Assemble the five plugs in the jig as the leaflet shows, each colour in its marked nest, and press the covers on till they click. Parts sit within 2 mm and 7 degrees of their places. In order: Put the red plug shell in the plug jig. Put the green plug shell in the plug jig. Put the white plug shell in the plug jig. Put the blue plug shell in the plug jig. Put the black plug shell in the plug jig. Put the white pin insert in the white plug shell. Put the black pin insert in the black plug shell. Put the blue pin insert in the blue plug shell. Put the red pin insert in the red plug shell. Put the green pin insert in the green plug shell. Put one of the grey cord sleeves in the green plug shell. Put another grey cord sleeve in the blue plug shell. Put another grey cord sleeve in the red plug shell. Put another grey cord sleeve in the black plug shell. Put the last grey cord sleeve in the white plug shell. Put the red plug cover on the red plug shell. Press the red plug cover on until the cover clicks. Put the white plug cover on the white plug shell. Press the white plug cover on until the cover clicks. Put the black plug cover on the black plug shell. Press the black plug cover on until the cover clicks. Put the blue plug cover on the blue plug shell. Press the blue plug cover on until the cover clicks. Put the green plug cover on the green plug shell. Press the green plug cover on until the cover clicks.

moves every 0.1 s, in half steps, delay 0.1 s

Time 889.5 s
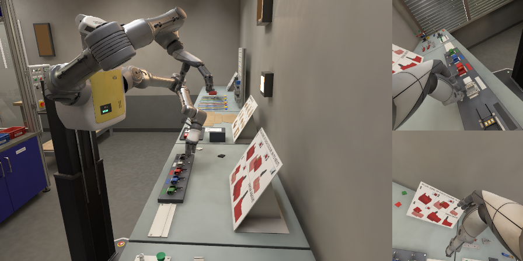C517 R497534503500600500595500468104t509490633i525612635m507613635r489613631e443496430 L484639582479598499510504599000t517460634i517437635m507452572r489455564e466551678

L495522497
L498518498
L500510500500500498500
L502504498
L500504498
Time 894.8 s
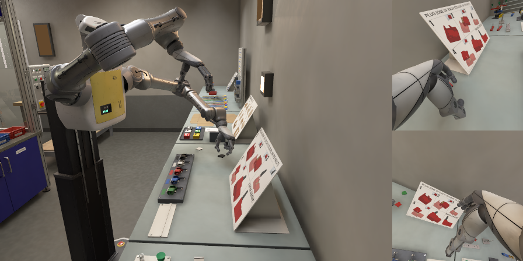C517 R497534503500600500595500468104t509490633i525612635m507613635r489613631e443496430 L539634577477593472422500563026t515478623i516419624m507453581r489456571e474559668

L596520492494442501500t499501502i500503499m500500497r500500498
L558530494496458499500t499505500i500503499m500501500r499500500
L520534499498476498500t500499497i500501498r500500501
L502526500498488498500t500498498i500502500r500500501
L496514499t501496499
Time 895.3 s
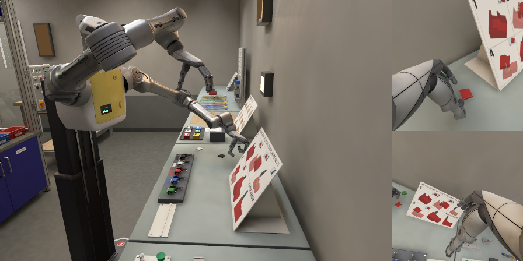C517 R497534503500600500595500468104t509490633i525612635m507613635r489613631e443496430 L554642576485591462406499534027t515480623i517421624m507454580r489456572e473574661

hold
L498500500
L498500498i500501499
Lt500496499i501504499m500499498r500500498
Lt500498500i500500499m500499500r500501500
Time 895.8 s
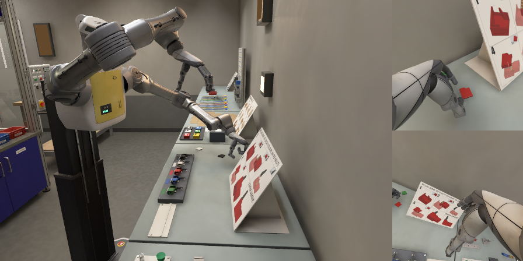C517 R497534503500600500595500468104t509490633i525612635m507613635r489613631e443496430 L554643576486591461406500534022t515477622i517425623m507453580r489456571e472575661

Li500499501r500500501
Lr500500501
hold
L497500494
L497506484
L495514470
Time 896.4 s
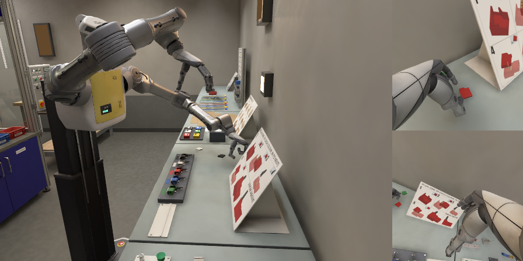C517 R497534503500600500595500468104t509490633i525612635m507613635r489613631e443496430 L554643574486591461406500534021t515475623i517423624m507453580r489457571e473576660

L493524459
L494532463
L496534476
L496528490
L495518497
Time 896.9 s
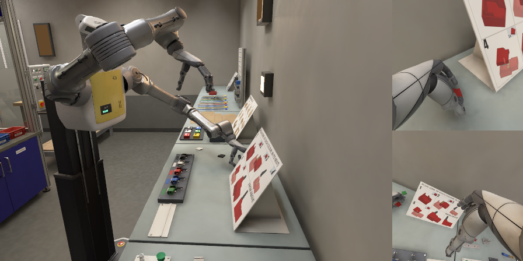C517 R497534503500600500595500468104t509490633i525612635m507613635r489613631e443496431 L553652567486591462406500534021t515475623i517423624m507453580r489457571e473583653

hold
L498500498
hold
hold
Lt501496500i501504500
Lt501494500i501506500
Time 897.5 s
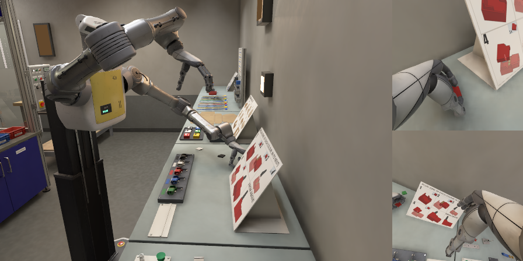C517 R497534503500600500595500468104t509490633i525612635m507613635r489613631e443496431 L553653567486591461406500534021t515475623i517424624m507453580r489457571e473584653

hold
Lt501495500i500506500
Lt501495500i500506500
Lt501495500i500506500
Lt500497499i500503498
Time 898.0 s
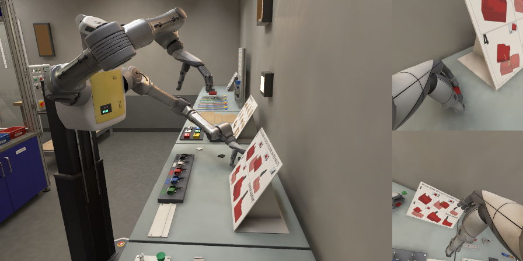C517 R497534503500600500595500468104t509490633i525612635m507613635r489613631e443496431 L553653567486591461406500534011t516469623i518431625m507453580r489457571e473584653

Lt501493497i502507496m500500498r500500498
Lt501489496i502510495m500500496r500500497
Lt501489496i502511495r500500497
Lt501489496m500500497r500500497
Lt501489496m500500497r500500497
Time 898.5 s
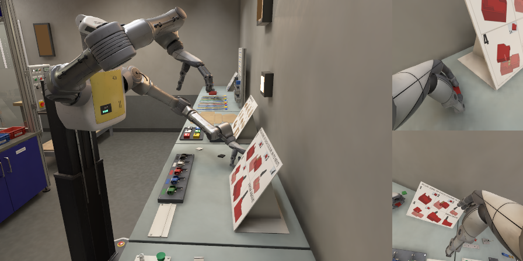C517 R497534503500600500595500468104t509490633i525612635m507613635r489613631e443496431 L553653567486591461406500534011t516469623i518431624m507453576r489457568e473584653

Lt501489496m500500497r500500497
Lt501489497m500500497r500500497
Lt501488497m500500497r500499497
L498484500
L498462500t501488496m500500497r500499497
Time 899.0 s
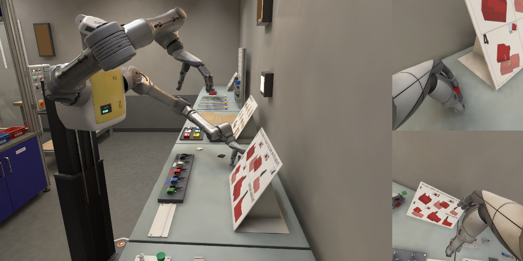C517 R497534503500600500595500468104t509490633i525612635m507613635r489613631e443496431 L553653567486591461406500534011t516469623i518431624m507452572r489456564e473584653

L491442497502498498500
L479428495502496498500t501489496m500499497r500499498e498476523
L452436492500494498500e480492528
L416462485499492496500e454522528
L392486482499490494500t501489496r500499499e437544523
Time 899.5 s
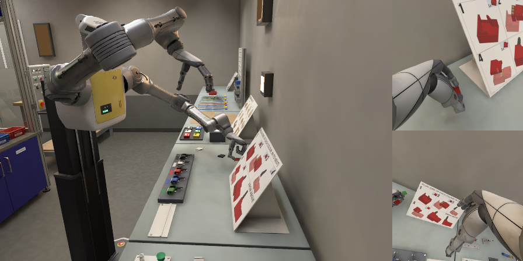C517 R497534503500600500595500468104t509490633i525612635m507613635r489613631e443496430 L546638566490592462405502530012t516469623i518431624m507451568r489455561e467582661

L385494481499490494500e430554516
L383500479499490496500e426558508
L383502479499490496500e427556502
L383502479501490496500
L383502479501490496500
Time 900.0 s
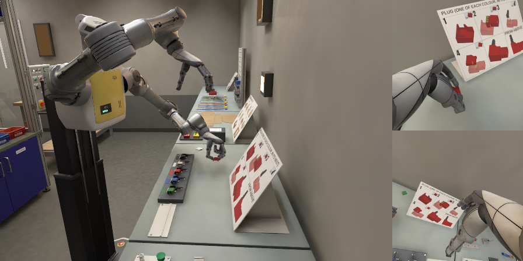C517 R497534503500600500595500468104t509490633i525612635m507613635r489613631e443496430 L516637561499592461402508520012t516469622i518431624m507451568r489454560e446597663

L383502479499490496500
L381502479501490496500e414550480
L385502481501490496500e415546476
L392502482501492496500e413542474
L408502483501494496500e423532476
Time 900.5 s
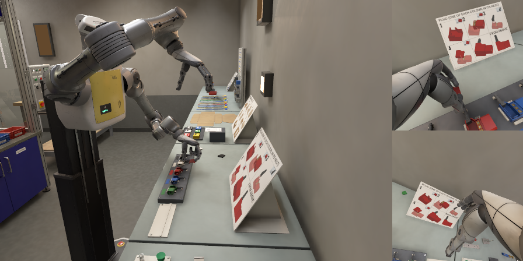C517 R497534503500600500595500468104t509490633i525612635m507613635r489613631e443496431 L486637556508592462401512510012t516469622i518431624m507451568r489454560e421611658

L435502486500496498500e448520482
L460504492500498500500e472510488
L477502496
L488500498
hold
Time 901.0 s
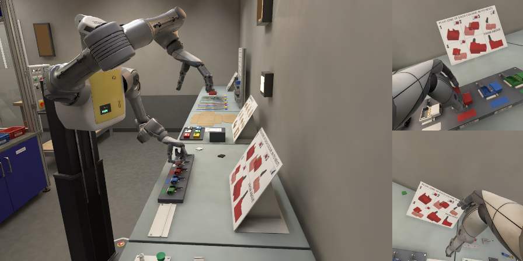C517 R497534503500600500595500468104t509490633i525612635m507613635r489613631e443496431 L473637554511592462401514507012t516469622i518431624m507451568r489454560e412613656

hold
hold
L496510499
L494522499
L494526499
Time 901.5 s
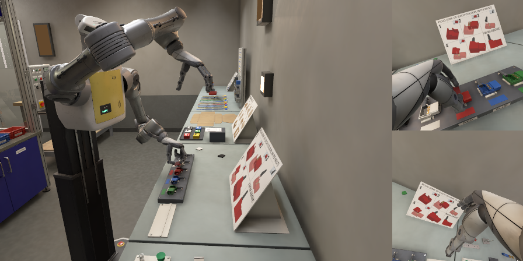C517 R497534503500600500595500468104t509490633i525612635m507613635r489613631e443496431 L472640554510592462401514507012t516469622i518431624m507451568r489454560e411613656

L496524501
L498516498
L498510498
L500504498500502500500
L504502497498502502500
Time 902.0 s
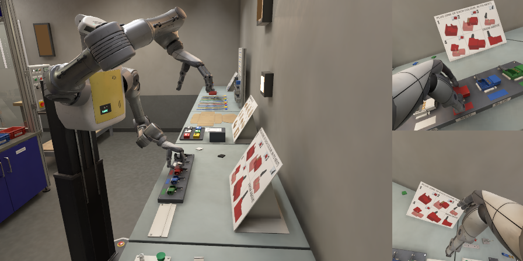C517 R497534503500600500595500468104t509490633i525612635m507613635r489613631e443496431 L472644554510592462401514508012t516469622i518431624m507451568r489454560e409614656

L504500499498500511500
L502502500497500519500e535496502
L502502500497500517500
L500500500498500512500
L498500500499500506500
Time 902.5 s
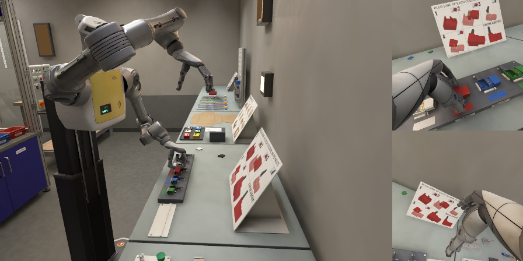C517 R498534503500600500595500468104t509490633i525612635m507613635r489613631e443496431 L473644554498591460400502507012t516469622i518431624m507451568r489454560e415612657

hold
hold
hold
Lt501491498i501509497
Lt500497499i500503499
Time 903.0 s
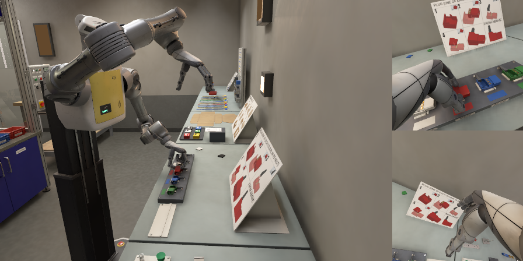C517 R497534503500600500595500468104t509490633i525612635m507613635r489613631e443496431 L473644554498591459400501508012t516469622i518431624m507451568r489454560e415612657

Lt500501500i500499500
hold
Lt500502500i500499500
Li500498500
Lt500503500i500496500m500501502r500501502
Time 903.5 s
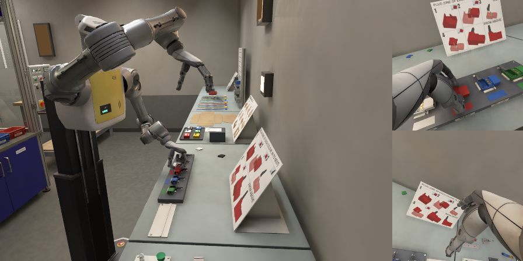C517 R497534503500600500595500468104t509490633i525612635m507613635r489613631e443496431 L473645554498591459400501508014t516471622i518429624m507451568r489454560e415612657

Lt500501500i500497500m500501506r500501505
L498498500m500502508r500503507
L498490502m500501508r500502507
L501484506t500498500i500503499m500500507r500501507
L503488516500496500500t501495500i500506499
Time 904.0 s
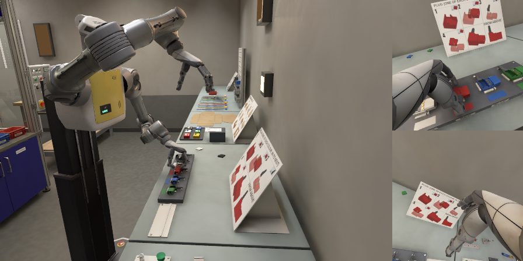C517 R497534503500600500595500468104t509490633i525612635m507613635r489613631e443496431 L473643554498591459400501508015t516472622i518427624m507453578r489457569e415612658

L504494524500492500500
L501502520500492500500t501495500i501505500
L499510508t500498500i500502500
L498512500t501495499i501505499m500500498r500500498
L499508496500504500500t500499500i499500500m499500500r500501500
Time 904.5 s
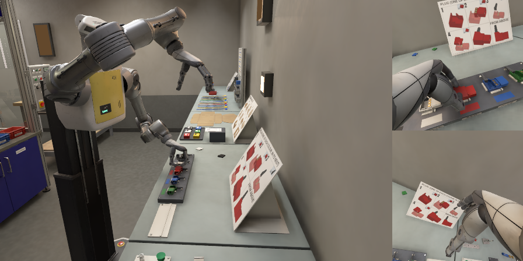C517 R497534503500600500595500468104t509490633i525612635m507613635r489613631e443496431 L474644558500591459400501503006t517466622i519434623m507453580r489456571e412611659

L499506492500514500500t500496499i500503499m500500499r500500499
L498504490500520500500t501494498i501505498m500500497r500500497e540480520
L499506492500514500500t500493498i501506498e530486511
L500506498500502500500t500495499m500500497r500500497
L498510502500492500500t500499501i500500501m500500497r500500497
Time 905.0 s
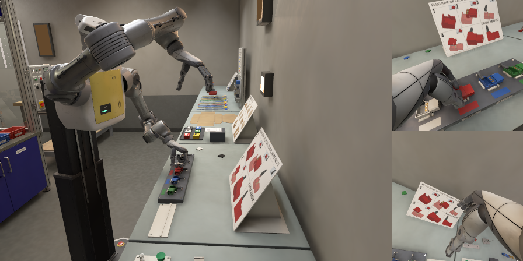C517 R498535503500600500595500468104t509490633i525612635m507613635r489613631e443496431 L474645557496591459401501513000t518459619i520441620m507453576r489456567e417608662

L499516504500490500500t499501502i499498502m500500497r500500497
L499520504502492502500t499503502i499496502m500500497r500499497
L501524504t499504502i499495502m500499498
Lt499505503m500499500r500499500
L501522504500500500500i499495503m500500502r500500502
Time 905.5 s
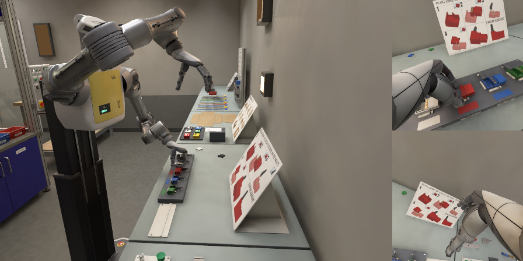C517 R497534503500600500595500468104t509490633i525612635m507613635r489613631e443496430 L474646557497591459400501507000t519458618i520441620m507452572r489455564e415610660

Lt499505504r500500503
Li499494504m500500503
L500518502t499505503r500500502
L500498502t499506503i499493503m500500502r500501502
L501476504502504500500t498507504i498492504m499500502r500501503
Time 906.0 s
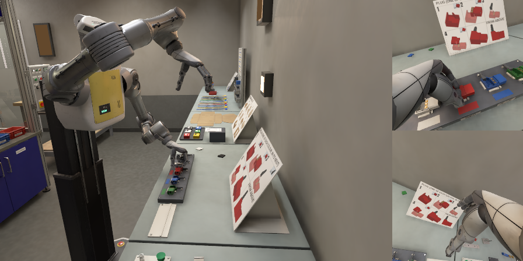C517 R497535503500600500595500468104t509490633i525612635m507613635r489613631e443496430 L474645557497591459400500507000t518460619i520439621m507453576r489456568e415610660

L504452510500526500500t498510503i498490503m499501504r500501504
L507442519500550500500t498510501i498490501e599406581
L512458538500570500500t499510500i499491500m500500502e621348606
L518476558500582500500m500499501e629304602
L521488563498580502500e621298569
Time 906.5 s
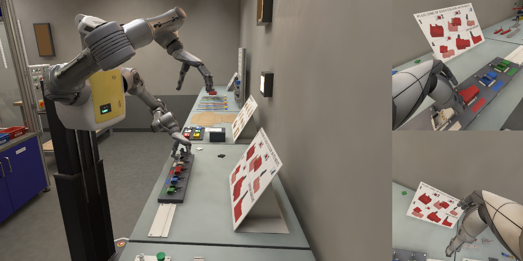C517 R497534503500600500595500468104t509490633i525612635m507613635r489613631e443496431 L476636565479592467416500554019t516474622i517424624m506453580r489457572e439581680

L520492560498574502500
L519492552498562502500e599342500
L517494542498548502500e582378482
L514496534500542502500e576396471
L512496535502540500500
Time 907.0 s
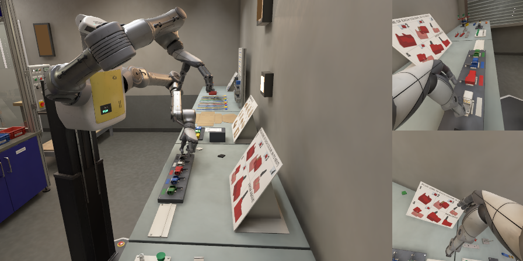C517 R497534503500600500595500468104t509490633i525612635m507613635r489613631e443496430 L481635579464591482457501590021t515475622i517423624m506453580r489457572e464542681

L512496537502542500500
L511496541502554502500e540478471
L511494545502566502500e534504472
L514492550500574502500e534518470
L516494558501582504500e539522465
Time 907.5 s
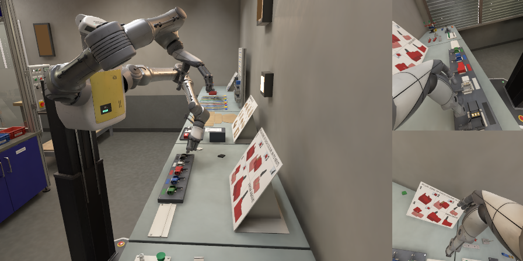C517 R497534503500600500595500468104t509490633i525612635m507613635r489613631e443496430 L485635593461592503509500600021t515475622i517423624m506453580r489457572e473536674

L516496562502588502500
L517496566502590502500
L515496568502590502500
L515496568504590501500
L513498569504590501500e531508465
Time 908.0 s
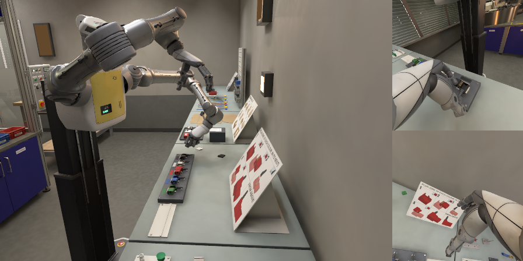C517 R497534503500600500595500468104t509490633i525612635m507613635r489613631e443496430 L491635612475592531579501561021t515475622i517423624m506453580r489457572e481541666

L513498569504590499500e522502474
L514496571504590499500e512502486
L512498571504590499500e502502498
L511504569504588499500e497498505
L511514567504586499500
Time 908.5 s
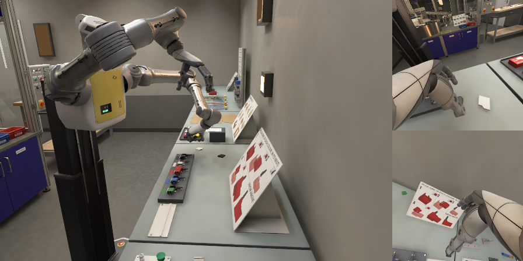C517 R497534503500600500595500468104t509490633i525612635m507613635r489613631e443496430 L496635633507592539598500483021t515475622i517423624m506453580r489457572e482540665

L509522551502574500500
L500528524502550500500
L497526507502530500500
L498518500502516498500
L498508498
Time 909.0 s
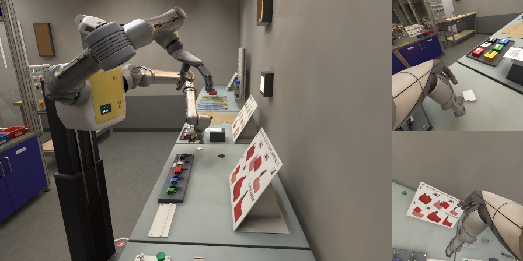C517 R497534503500600500595500468104t509490633i525612635m507613635r489613631e443496430 L498642640523591533583500444021t515475622i517423624m506453580r489457572e480543667

hold
L496500501500500500500
hold
hold
L498496498
hold
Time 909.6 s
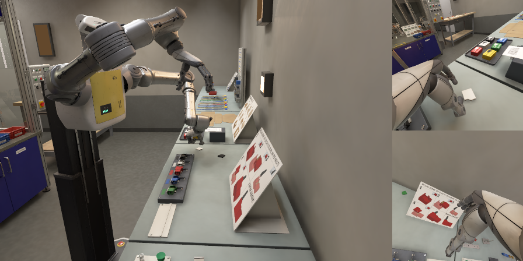C517 R497534503500600500595500468104t509490633i525612635m507613635r489613631e443496430 L498643640523591533582500443021t515475622i517423624m506453580r489457572e480544667

hold
L501510508500502500500
L503524518
L503538518500502500500
L502544512
L499532504500502500500
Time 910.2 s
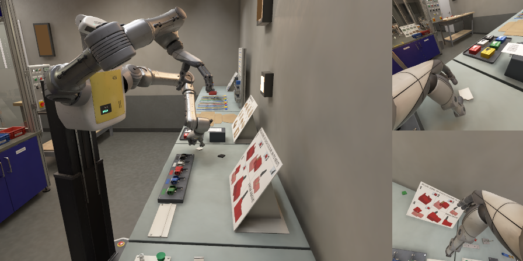C517 R497534503500600500595500468104t509490633i525612635m507613635r489613631e443496430 L499649643523591533582500442021t515475622i517423624m506453580r489457572e480548666

L498516500
L498504498
hold
Lt500498501i500502500
Lt501495501i501505500
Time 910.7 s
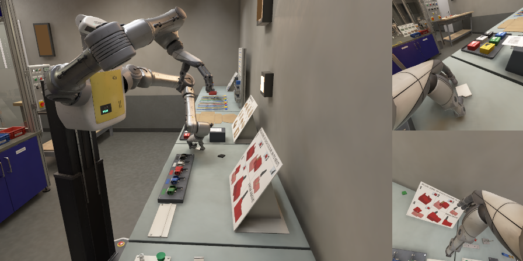C517 R497534503500600500595500468104t509490633i525612635m507613635r489613631e443496430 L499653643523591533581500442021t515475622i517424624m506453580r489457572e480550665

Lt501495500
Lt501495500i500505500
Lt501495500i500505500
Lt501495500i500505500
Lt501495500i501505500
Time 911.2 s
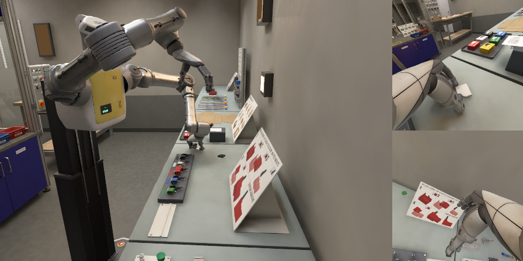C517 R497534503500600500595500468104t509490633i525612635m507613635r489613631e443496430 L499653643523591533581500442011t516469623i518430624m506453580r489457572e480550666

Lt500496498i500504498r500500499
Lt501492497i501508496m500500497r500500497
Lt501489496i502511495
Lt501489496m500500496r500500497
Lt501489497m500500497r500500497
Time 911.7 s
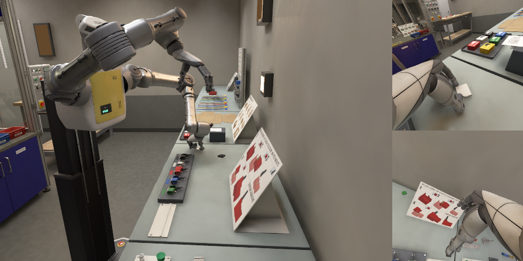C517 R497534503500600500595500468104t509490633i525612635m507613635r489613631e443496430 L499653643523591533581500442011t517468623i518430624m507453577r489457568e480550666

Lt501489497m500500497r500500497
Lt501489497m500500497r500500497
hold
L498494498t501489496m500500497r500499497
L498474498
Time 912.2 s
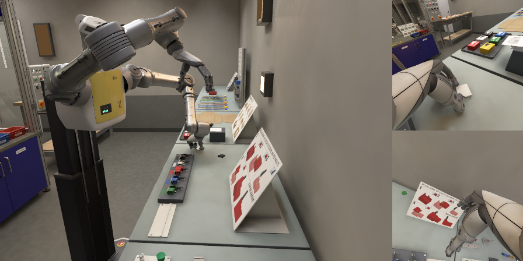C517 R497534503500600500595500468104t509490633i525612635m507613635r489613631e443496430 L499653643523591533581500442011t517468623i519430624m507453572r489456564e480549666

L497452496t501489496m500500497r500499497
L498434486500494498500
L501428467499486496500t501489497m500499497r500499498
L506448428501480496500
L509476393501476496500
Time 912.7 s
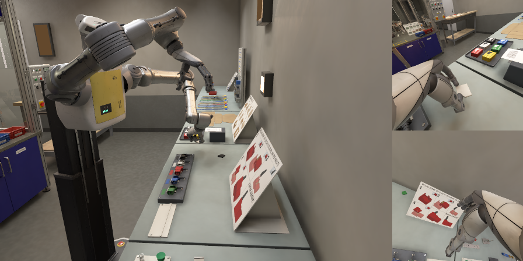C517 R497534503500600500595500468104t509490633i525612635m507613635r489613631e443496430 L500638635523591535586498449011t517468623i519430624m507452568r489455561e482542665

L506492377499476494500r500498499e555528426
L501498374499476494500
L489498374501474494500
L478498378501474494500
L455498390499476494500
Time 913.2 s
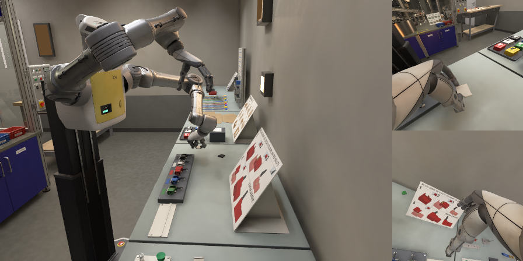C517 R498534503500600500595500468104t509490633i525612635m507613635r489613631e443496431 L499637602520589540595492470012t517468623i519430624m507452568r489453560e494551644

L433500402499476494500
L415500415499476496500
L409500430499478496500
L427500451499484496500
L448502466500490498500
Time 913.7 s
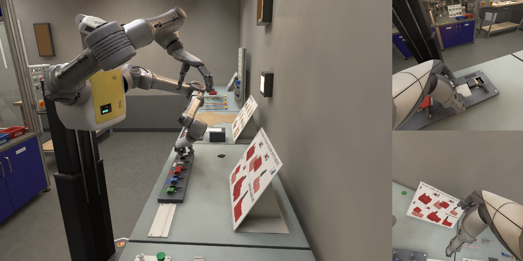C517 R497534503500600500595500468104t509490633i525612635m507613635r489613631e443496431 L479637581516588544599487490012t517468623i519430624m507452568r489453560e497560633

L468500481500494500500
L482500491
hold
L496500499
hold
hold
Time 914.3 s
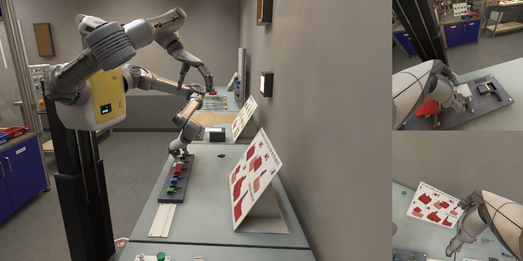C517 R497534503500600500595500468104t509490633i525612635m507613635r489613631e443496431 L475637578515588545599487492012t517468623i519430624m507452568r489453560e497562631

L498510500
L498522500
L498524500
L498522498
L497516496
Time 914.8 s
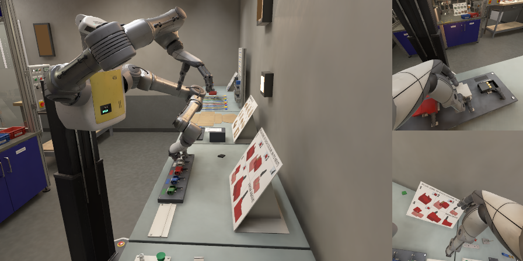C517 R497534503500600500595500468104t509490633i525612635m507613635r489613631e443496431 L475642578515588545599488492012t517468623i519430624m507452568r489453560e496565630

L497510496
L500504498
L502500500498500502500
L504500499498500511500
L504500499497500517500
